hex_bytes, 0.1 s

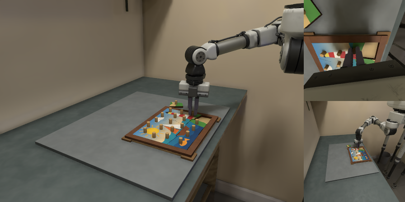R 159 347 802, 0 100 0, 95 0 -30, 10. Base. Camera 390, -1 35 94, 100 1 0

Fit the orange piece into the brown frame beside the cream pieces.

800800800800800800BE9800800800
